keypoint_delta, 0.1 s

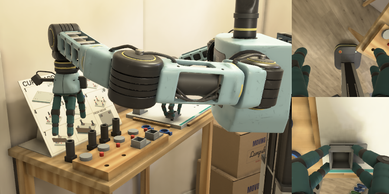R 121 487 1482, 1 100 0, 53 -1 85, 34, tips 19 -24 130, 19 27 131, -19 26 131, -19 -24 130. L -199 305 847, 0 100 0, 6 0 100, 112, tips 19 66 131, 19 -66 131, -19 -66 131, -19 66 131. Base. Camera 512, 0 27 96, 100 0 0

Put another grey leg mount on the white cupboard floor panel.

R500506500507501513491501487t500522492i500462482m500463482r500535483 L500500500501499499501500499 B500500500
